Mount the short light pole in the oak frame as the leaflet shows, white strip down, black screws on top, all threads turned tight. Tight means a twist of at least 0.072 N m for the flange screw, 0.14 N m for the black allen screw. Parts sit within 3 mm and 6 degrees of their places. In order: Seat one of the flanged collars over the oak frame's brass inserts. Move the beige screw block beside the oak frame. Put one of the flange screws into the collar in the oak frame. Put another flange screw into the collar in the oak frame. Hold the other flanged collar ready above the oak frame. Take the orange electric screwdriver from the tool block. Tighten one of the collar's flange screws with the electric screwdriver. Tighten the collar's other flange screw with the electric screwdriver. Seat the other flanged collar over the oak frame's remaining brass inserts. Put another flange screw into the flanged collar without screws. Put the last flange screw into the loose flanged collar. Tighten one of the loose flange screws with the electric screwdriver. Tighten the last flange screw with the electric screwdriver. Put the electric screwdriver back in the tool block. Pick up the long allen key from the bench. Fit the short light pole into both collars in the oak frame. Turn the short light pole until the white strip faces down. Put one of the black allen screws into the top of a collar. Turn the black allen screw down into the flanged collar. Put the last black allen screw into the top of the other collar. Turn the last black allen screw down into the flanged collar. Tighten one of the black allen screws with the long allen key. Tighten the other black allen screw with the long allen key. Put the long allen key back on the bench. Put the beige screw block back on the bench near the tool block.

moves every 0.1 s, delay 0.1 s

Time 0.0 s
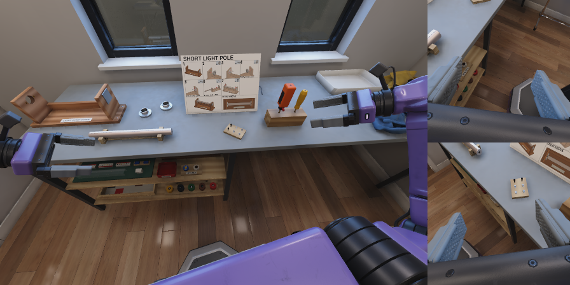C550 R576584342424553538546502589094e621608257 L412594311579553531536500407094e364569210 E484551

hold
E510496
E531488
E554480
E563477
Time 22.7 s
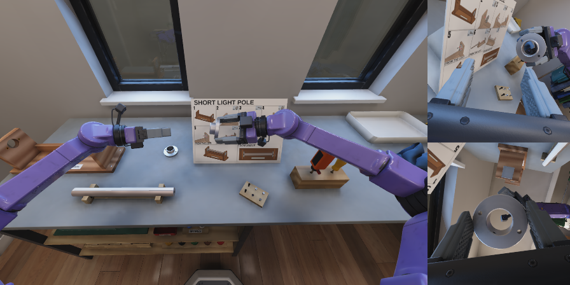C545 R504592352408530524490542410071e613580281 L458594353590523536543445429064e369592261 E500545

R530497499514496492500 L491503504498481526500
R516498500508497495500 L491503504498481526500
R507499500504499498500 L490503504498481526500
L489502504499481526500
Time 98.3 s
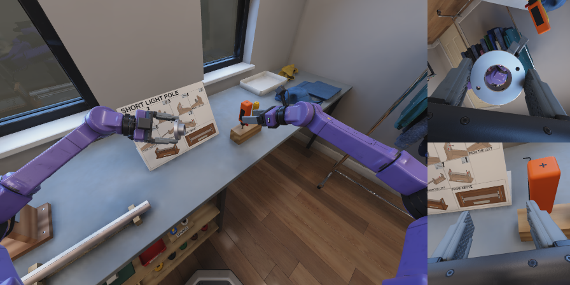C545 R537601387433542562570507571072e614581279 L467592352591534523501442582071e373591269 E500545

R521503538514508505500
R516502526510506503500
R509501513506504502500
hold
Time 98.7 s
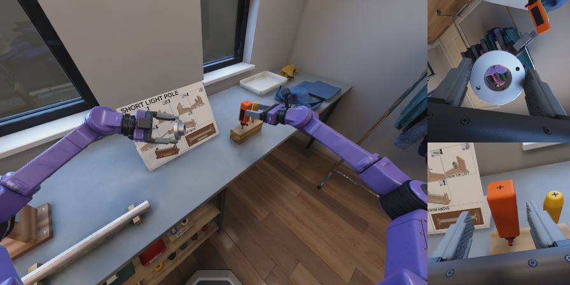C545 R544602400437527572575500566072e610589282 L467592352591534523501442582071e373591269 E500545

hold
hold
hold
R498503502500500500493
R495507505500501500490
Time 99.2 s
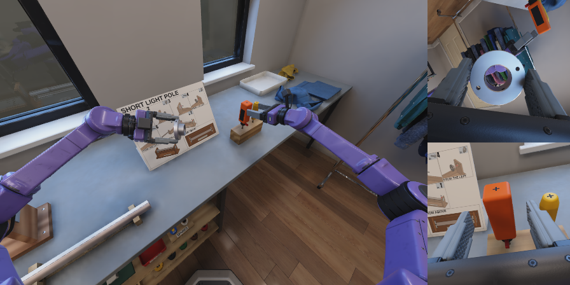C545 R544602401437525574576500565072e610590282 L467592352591534523501442582071e373591270 E500545

R491513510500502500500
R487517515500503500500
R483519520
R481519522501502501500
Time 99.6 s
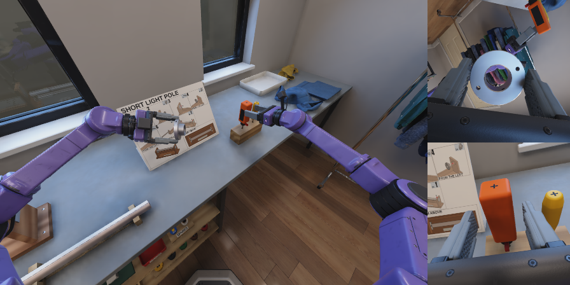C545 R542606405439525575577500563062e606592285 L467592352591534523501442582071e373591270 E500545

R482515521
R485512518
R490506513
R494504508
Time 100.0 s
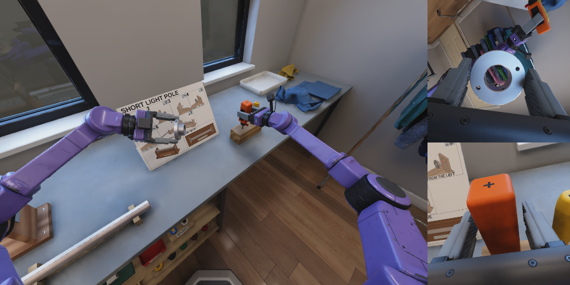C545 R535612412440524576578500562062e597596291 L467592352591534523501442582071e373591269 E500545

hold
hold
R500499500
R500499500500500500460
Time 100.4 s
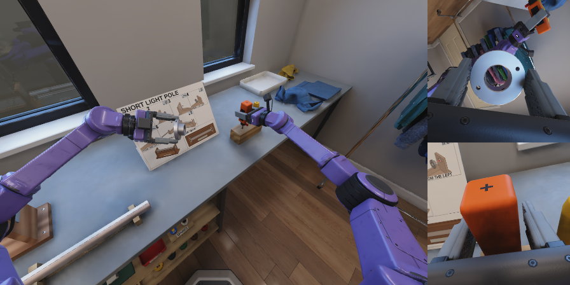C545 R533614415440524576579500562062e594597293 L467592352591534523501442582071e373591269 E500545

R500499500500500500460
R500500500500500500460
R500500499500500500490
R500500499500500500490
R500500500500500500490
R500500500
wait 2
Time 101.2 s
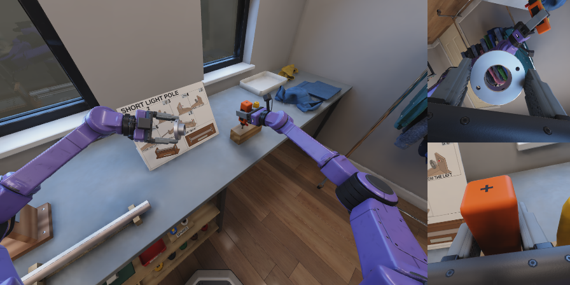C545 R533613415440524576579500562046e593597293 L467592352591534523501442582071e373591270 E500545

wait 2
R500496500
R500490500
R501476499
R501464498
R500452497499500500500
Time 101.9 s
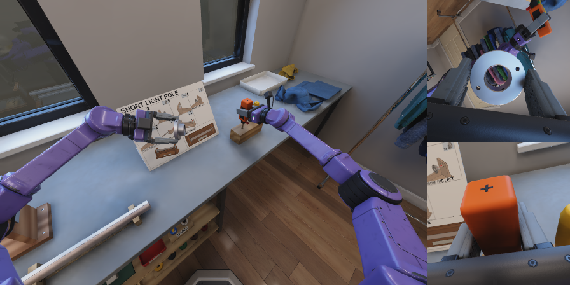C545 R533609414440524576579501562046e594595293 L467592352591534523501442582071e373591269 E500545

R500449495498500501500
R499456490493501505500
R497470483488501509500
R497486476482503513500
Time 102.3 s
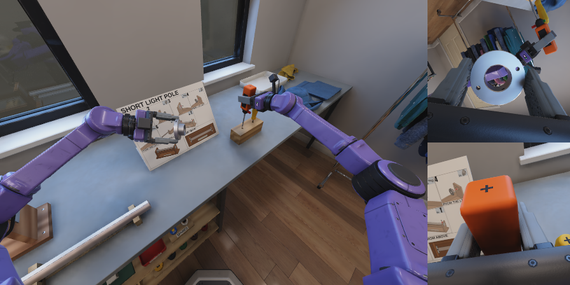C545 R533592412440527575579507561046e597585293 L467592352591534523501442582071e373591269 E500545

R497497470477504515500
R499503467474506516500
R500504466474508516500
R502504465474510516500
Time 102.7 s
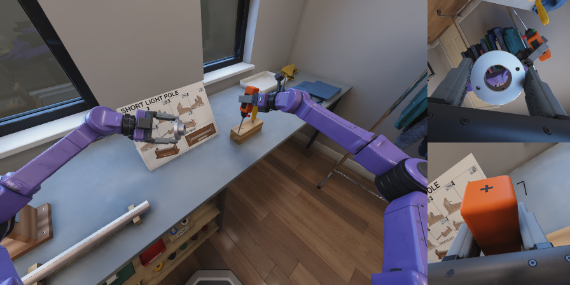C545 R532591401438536570578539549046e604578289 L467592352591534523501442582071e373591269 E500545

R503504465475512515500
R506503465475514514500
R508503466476516514500
R510502467477518514500
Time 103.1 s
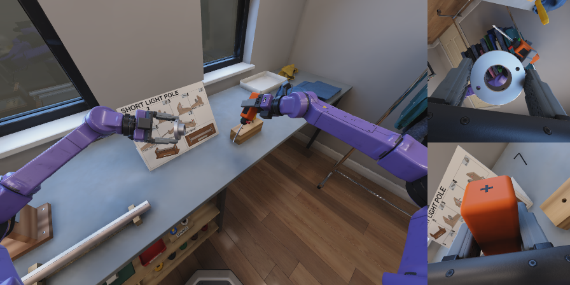C545 R534593388441545567573566519046e611571282 L467592352591534523501442582071e373591269 E500545

R511501468479519514500
R512499469481521514500
R513499469482523514500
R514498470484524514500
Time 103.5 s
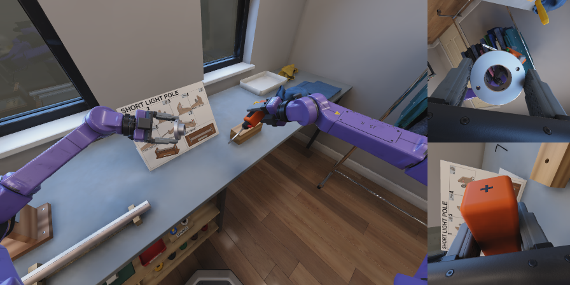C545 R538593377449553568559579483046e617567274 L467592352591534523501442582071e373591269 E500545

R515497471486525514500
R515495472488526515500
R515494472491526515500
R515493474493525515500
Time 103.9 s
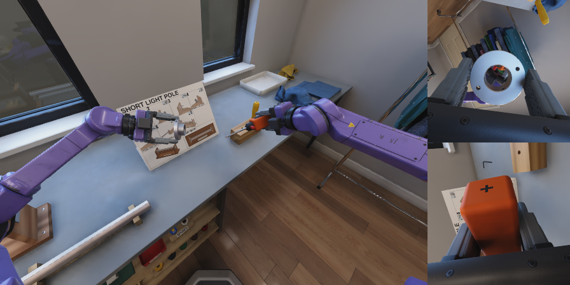C545 R543592366462556573532582453046e621566266 L467592352591534523501442582071e373591269 E500545

R514494476495523515500
R511494482496518512500
R507496488497513508500
R503497494
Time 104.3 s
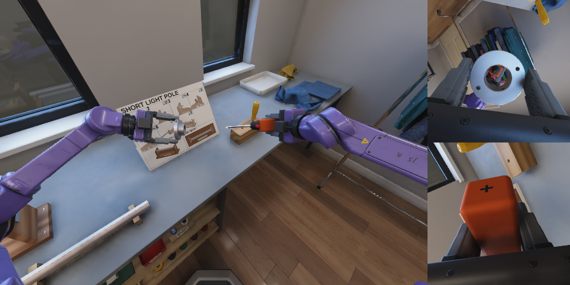C545 R548590358473556579503582443046e625567259 L467592352591534523501442582071e373591270 E500545

hold
hold
hold
hold
B496500494
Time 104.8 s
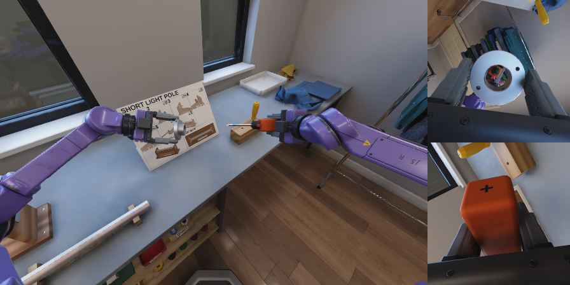C545 R549590357475556579500582442046e625567258 L467592352591534523501442582071e373591269 E500545

B490500484
B483500471
R503497496501500501500 B477501460
L502498497 B471501450
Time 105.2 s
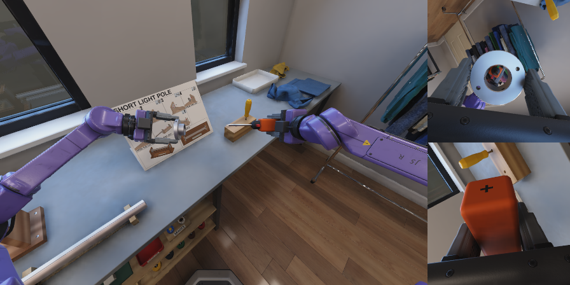C545 R549590357475556579500581442046e625567261 L467592352591534523501443582071e373591268 E500545

B465502442
L501499499 B460502435
R500498497500501500500 B457503428
L501498498 B455503424
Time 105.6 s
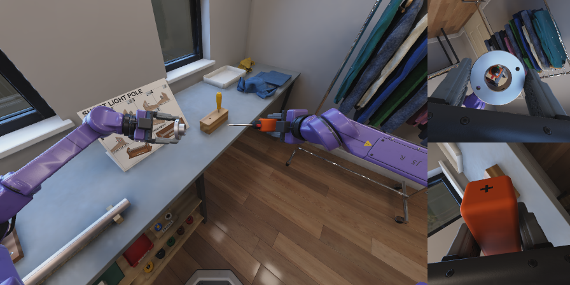C545 R549590357475556579499582442046e624567263 L467592352591534523501443582071e372591268 E500545

B453503422
B453503422
B454503422
B456503424
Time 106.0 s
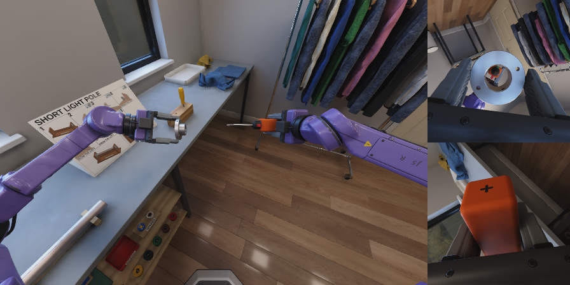C545 R549590357476556579499582442046e624567264 L467592352591534523501442582071e371591269 E500545

B458503430
B462503436
L498500500 B467502445
B473502456
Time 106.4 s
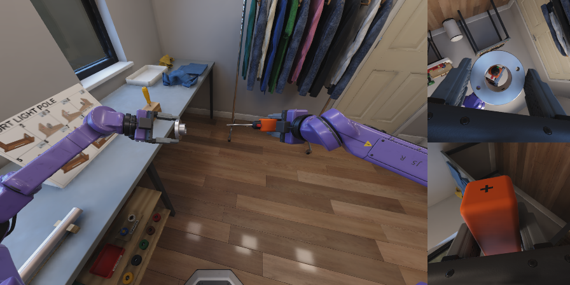C545 R549590357476555580499582443046e624568263 L467592352591534523501442582071e372591269 E500545

R498500501 B479501466
R498500502 L498500501 B486501476
R498500502 L498500501 B493501488
R498500502 L498500501 B495501496
